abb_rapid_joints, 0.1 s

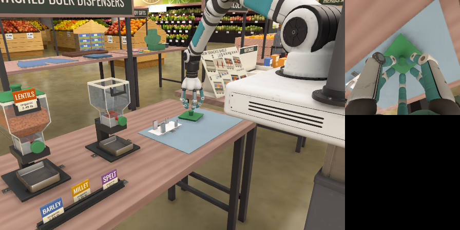R joints 22 61 75 0 44 154, 651 -239 67, 0 0 -100, -100 -7 0, 38, tips 0 -27 146, 26 -8 147, 16 22 147, -16 22 147, -26 -8 147. Torso joints 748. Base. Camera -146 694 480, 66 -66 -36, -71 -71 -1
MoveAbsJ [22.0,61.4,74.9,0.0,43.8,154.2], vmax, fine, tool0;
g_MoveTo 37.9;
Set_thumb [0.0,-27.2,146.4];
Set_index [25.6,-8.1,146.7];
Set_middle [16.0,21.8,146.6];
Set_ring [-15.6,21.6,146.8];
Set_little [-25.7,-8.2,146.8];
Set_torso [747.9];
Set_base [0.0,0.0,0.0];

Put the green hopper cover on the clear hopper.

MoveAbsJ [22.0,61.9,74.7,-0.1,43.5,154.3], vmax, fine, tool0;
g_MoveTo 38.3;
Set_thumb [0.0,-26.7,145.8];
Set_index [25.8,-8.1,147.0];
Set_middle [16.1,22.2,146.8];
Set_ring [-15.4,22.1,147.1];
Set_little [-25.9,-8.2,147.1];
Set_base [0.2,0.0,0.0];
